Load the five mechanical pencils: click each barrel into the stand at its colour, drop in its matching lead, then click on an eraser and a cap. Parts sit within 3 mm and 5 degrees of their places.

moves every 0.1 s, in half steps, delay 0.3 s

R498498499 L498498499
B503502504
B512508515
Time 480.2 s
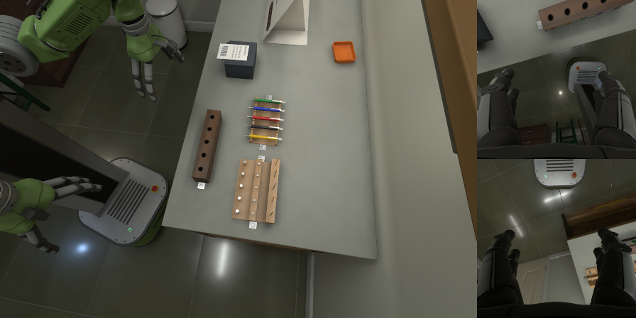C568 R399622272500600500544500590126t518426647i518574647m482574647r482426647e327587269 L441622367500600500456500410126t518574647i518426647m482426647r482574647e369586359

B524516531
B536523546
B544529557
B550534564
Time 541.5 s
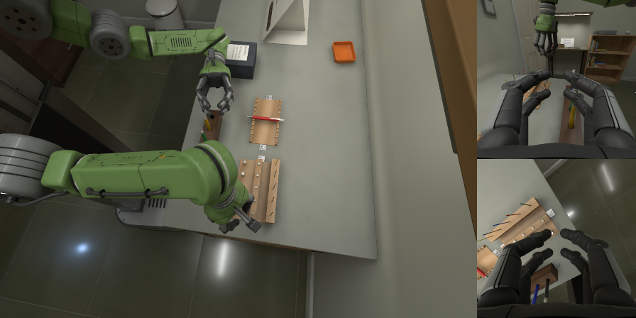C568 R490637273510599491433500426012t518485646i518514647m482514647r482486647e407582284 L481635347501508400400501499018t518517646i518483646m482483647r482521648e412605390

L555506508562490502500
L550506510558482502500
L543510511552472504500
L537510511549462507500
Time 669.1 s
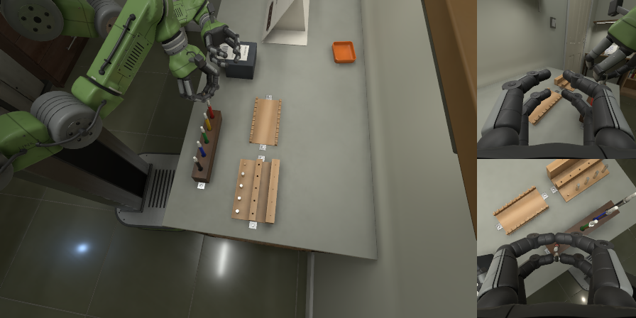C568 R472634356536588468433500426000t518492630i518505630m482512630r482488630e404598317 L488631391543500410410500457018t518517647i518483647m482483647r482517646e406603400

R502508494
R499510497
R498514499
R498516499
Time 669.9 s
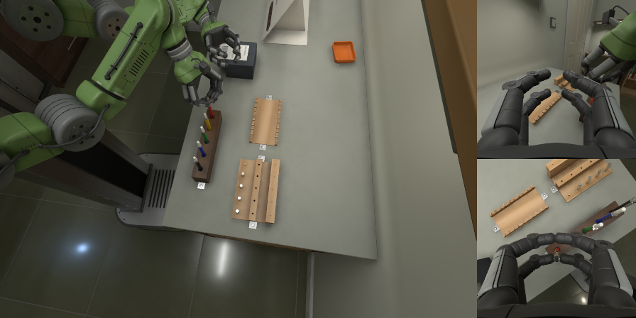C568 R474639355536588468433500426000t518492630i518505630m482512630r482488630e405600316 L488631391543500410410500457018t518517647i518483647m482483647r482517646e406603400

R496504498
hold
hold
Ri500498498
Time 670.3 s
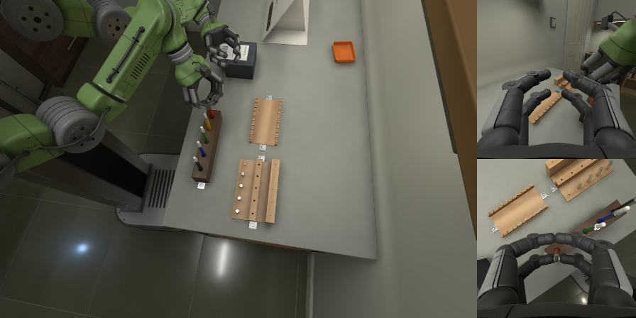C568 R474640355536588468433500426000t518492630i518505630m482512630r482488630e404600315 L488631391543500410410500457018t518517647i518483647m482483647r482517646e406603400

hold
hold
Rt500500499i500499500m500498499
Rt500496500i500505500m500501499r500499499
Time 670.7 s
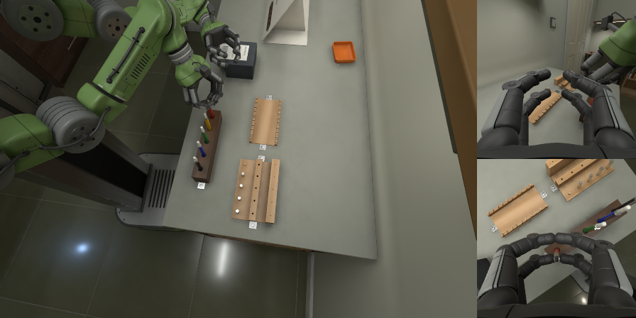C568 R474641355536588468433500426000t518492630i518505630m482512631r482488630e404600315 L488631391543500410410500457018t518517647i518483647m482483647r482517646e406603400

Rt500492501i500511501m500504500r500496500
Rt500491501i500512501m500505500r500495500
hold
Rt500498500i500504500
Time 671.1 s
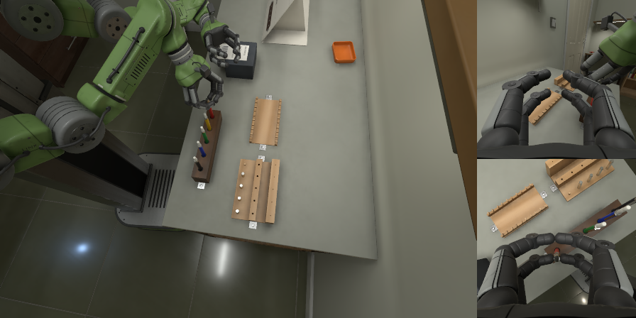C568 R474641355536588468433500426005t518488630i518509630m482513630r482487630e404600315 L488631391543500410410500457018t518517647i518483647m482483647r482517646e406603400

hold
hold
R499492497
R499482497
R495476496
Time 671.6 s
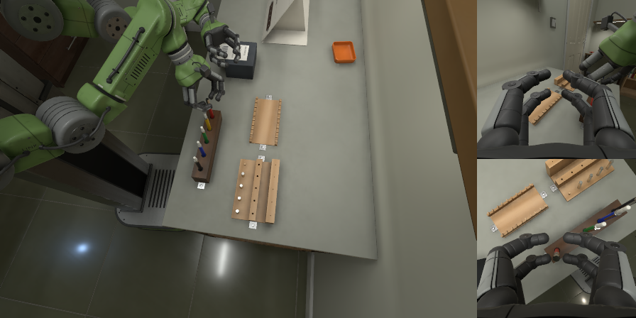C568 R474641355536588468433500426019t518483631i518517631m482517631r482483630e404600315 L488631391543500410410500457018t518517647i518483647m482483647r482517646e406603400

R491480490
R486488486
R484496482
R485502483
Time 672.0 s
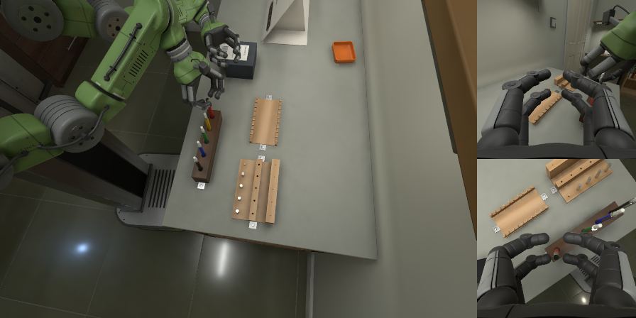C568 R473637354536588468433501426019t518483631i518517631m482517631r482483630e404599315 L488631391543500410410499457018t518517647i518483647m482483647r482517646e406603400

R491510490
R497514497
R498516499
R499516497
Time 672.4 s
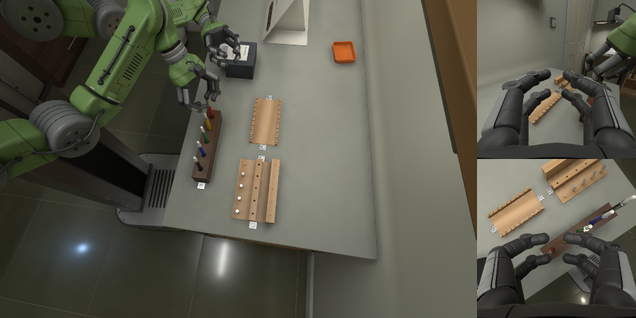C568 R471637351536588468433501426019t518483631i518517631m482517631r482484630e402600312 L488630391543500410410500457018t518517647i518483647m482483647r482517646e406603400

R497514497497500501500r500497503
Rr500496505
Rr500495506
Rr500494507
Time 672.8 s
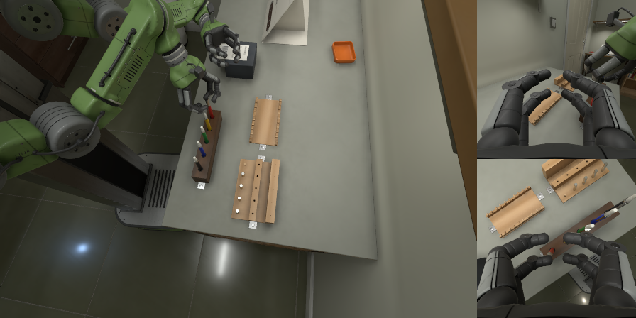C568 R471638352536588468433501426019t518483631i518517631m482517631r482486627e402601313 L488630391543500410410500457018t518517647i518483647m482483647r482517646e406603400

hold
Rr500493507
R496502494r500492507
R496484494r500492508
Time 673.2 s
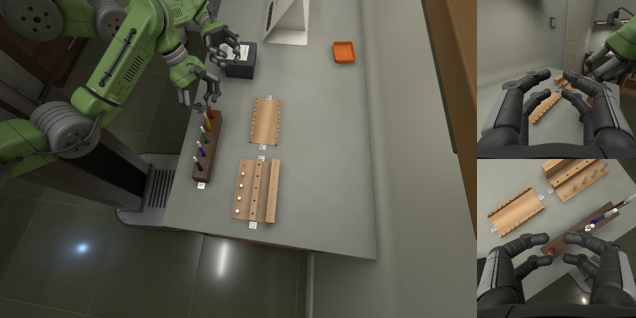C568 R471638352536588468433501426019t518483631i518517631m482517631r482486628e402601313 L488630391543500410410500457018t518517647i518483647m482483647r482517646e406603400

R511474483r500492507
R539476464
R554488438r500502497
R557504415r500505495
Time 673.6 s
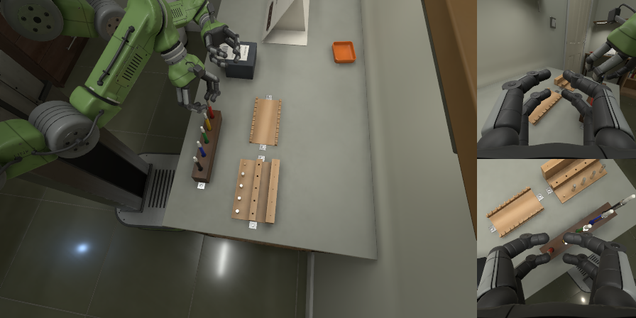C568 R472635351536588468433500426019t518483631i518517631m482517631r482479635e403599312 L488631391543500410410499457018t518517647i518483647m482483647r482517646e406603400

R551518402
R546530400
R542540403
R539550406
